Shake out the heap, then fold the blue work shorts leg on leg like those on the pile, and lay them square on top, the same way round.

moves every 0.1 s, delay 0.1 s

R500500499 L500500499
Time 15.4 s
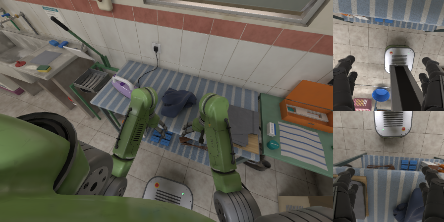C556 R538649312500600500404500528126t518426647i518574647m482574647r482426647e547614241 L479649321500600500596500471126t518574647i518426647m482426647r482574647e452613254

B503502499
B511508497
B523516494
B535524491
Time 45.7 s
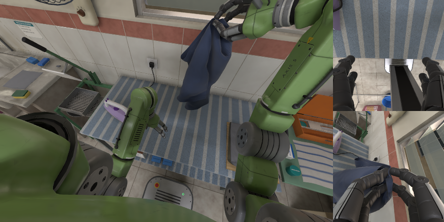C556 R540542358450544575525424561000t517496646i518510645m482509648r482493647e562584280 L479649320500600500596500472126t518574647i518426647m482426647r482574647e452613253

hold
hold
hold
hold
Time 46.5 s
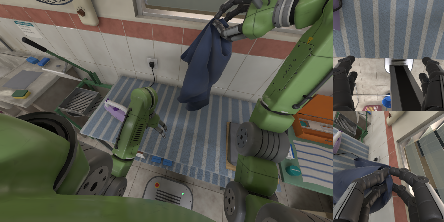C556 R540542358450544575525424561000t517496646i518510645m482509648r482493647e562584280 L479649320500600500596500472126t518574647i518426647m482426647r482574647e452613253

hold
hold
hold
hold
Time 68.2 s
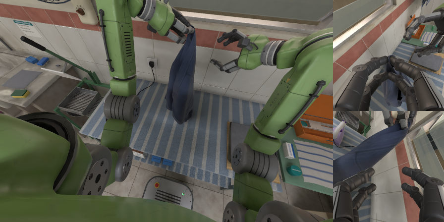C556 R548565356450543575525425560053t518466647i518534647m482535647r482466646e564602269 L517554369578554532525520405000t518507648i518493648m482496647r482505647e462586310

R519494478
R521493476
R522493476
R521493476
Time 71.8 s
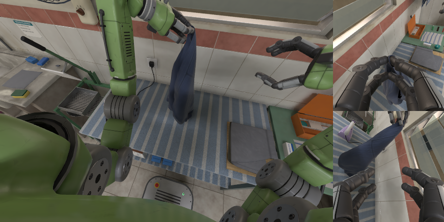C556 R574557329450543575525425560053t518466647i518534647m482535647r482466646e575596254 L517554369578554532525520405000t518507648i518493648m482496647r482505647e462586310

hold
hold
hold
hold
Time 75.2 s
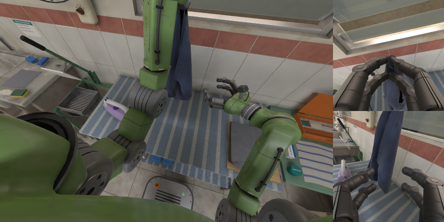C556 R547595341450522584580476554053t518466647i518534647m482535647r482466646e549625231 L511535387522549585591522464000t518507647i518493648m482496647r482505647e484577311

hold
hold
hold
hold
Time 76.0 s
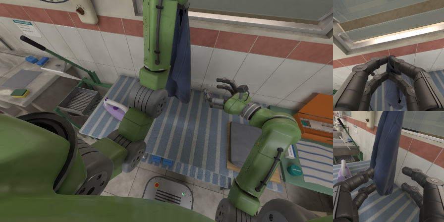C556 R547595341450522584580476554053t518466647i518534647m482535647r482466646e549625231 L511535387522549585591522464000t518507647i518493648m482496647r482505647e484577312

hold
hold
hold
hold
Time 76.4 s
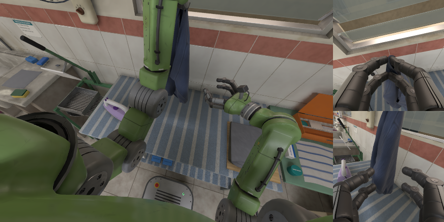C556 R547595341450522584580476554053t518466647i518534647m482535647r482466646e549625231 L511535387522549585591522464000t518507647i518493648m482496647r482505647e484577312

hold
hold
hold
hold
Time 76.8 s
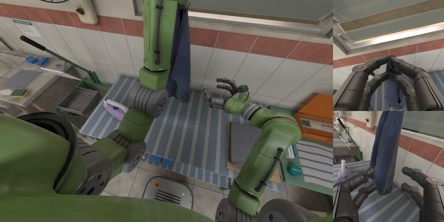C556 R547595341450522584580476554053t518466647i518534647m482535647r482466646e549625231 L511535387522549585591522464000t518507647i518493648m482496647r482505647e484577312

hold
hold
hold
hold
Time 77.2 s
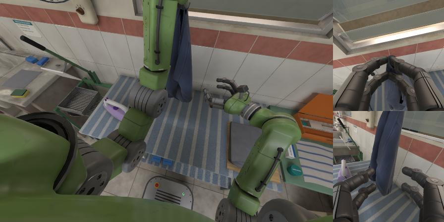C556 R547595341450522584580476554053t518466647i518534647m482535647r482466646e549625231 L511535387522549585591522464000t518507647i518493648m482496647r482505647e484577312

hold
hold
hold
hold
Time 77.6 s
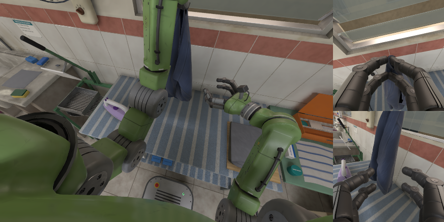C556 R547595341450522584580476554053t518466647i518534647m482535647r482466646e549625231 L511535387522549585591522464000t518507647i518493648m482496647r482505647e484577312

hold
hold
hold
hold
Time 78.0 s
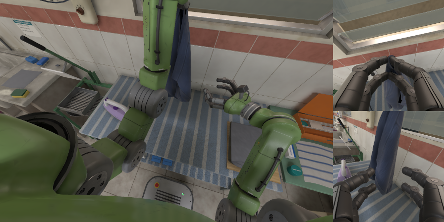C556 R547595341450522584580476554053t518466647i518534647m482535647r482466646e549625231 L511535387522549585591522464000t518507647i518493648m482496647r482505647e484577312

hold
hold
hold
hold
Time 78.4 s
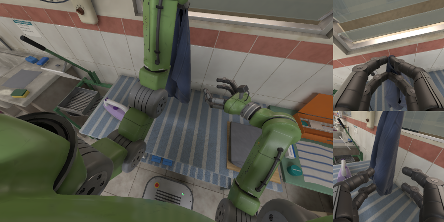C556 R547595341450522584580476554053t518466647i518534647m482535647r482466646e549625231 L511535387522549585591522464000t518507647i518493648m482496647r482505647e484577312

hold
hold
hold
hold
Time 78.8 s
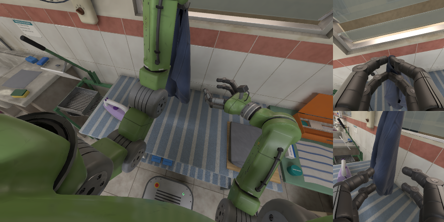C556 R547595341450522584580476554053t518466647i518534647m482535647r482466646e549625231 L511535387522549585591522464000t518507647i518493648m482496647r482505647e484577312

hold
hold
hold
hold
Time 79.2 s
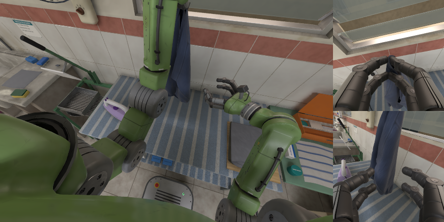C556 R547595341450522584580476554053t518466647i518534647m482535647r482466646e549625231 L511535387522549585591522464000t518507647i518493648m482496647r482505647e484577312

hold
hold
hold
hold
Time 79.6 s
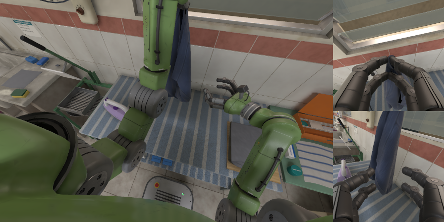C556 R547595341450522584580476554053t518466647i518534647m482535647r482466646e549625231 L511535387522549585591522464000t518507647i518493648m482496647r482505647e484577312

hold
hold
hold
hold
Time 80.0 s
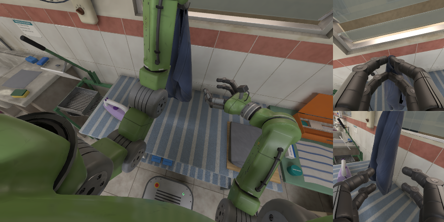C556 R547595341450522584580476554053t518466647i518534647m482535647r482466646e549625231 L511535387522549585591522464000t518507647i518493648m482496647r482505647e484577312

hold
hold
hold
hold
hold
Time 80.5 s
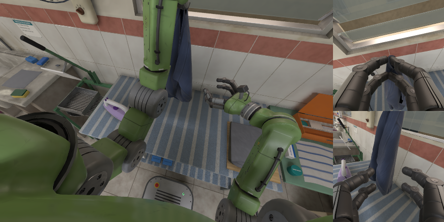C556 R547595341450522584580476554053t518466647i518534647m482535647r482466646e549625231 L511535387522549585591522464000t518507647i518493648m482496647r482505647e484577312

hold
hold
hold
hold
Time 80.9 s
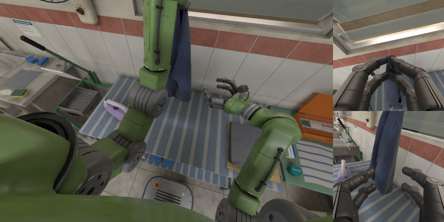C556 R547595341450522584580476554053t518466647i518534647m482535647r482466646e549625231 L511535387522549585591522464000t518507647i518493648m482496647r482505647e484577312

hold
hold
hold
hold
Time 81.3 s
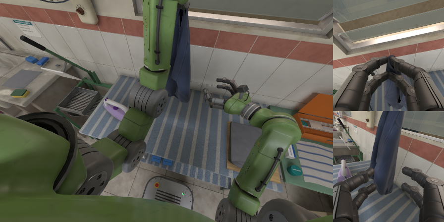C556 R547595341450522584580476554053t518466647i518534647m482535647r482466646e549625231 L511535387522549585591522464000t518507647i518493648m482496647r482505647e484577312

hold
hold
hold
hold
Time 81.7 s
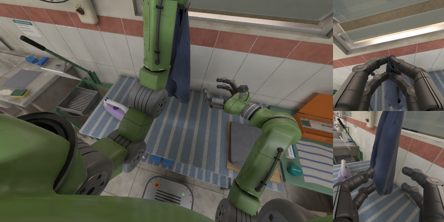C556 R547595341450522584580476554053t518466647i518534647m482535647r482466646e549625231 L511535387522549585591522464000t518507647i518493648m482496647r482505647e484577312

hold
hold
hold
hold
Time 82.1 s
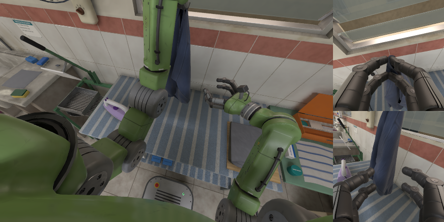C556 R547595341450522584580476554053t518466647i518534647m482535647r482466646e549625231 L511535387522549585591522464000t518507647i518493648m482496647r482505647e484577312

hold
hold
hold
hold
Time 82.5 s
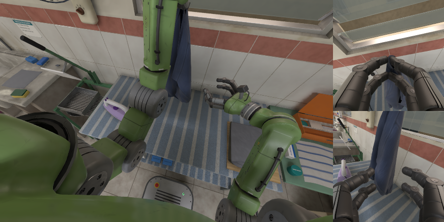C556 R547595341450522584580476554053t518466647i518534647m482535647r482466646e549625231 L511535387522549585591522464000t518507647i518493648m482496647r482505647e484577312

hold
hold
hold
hold
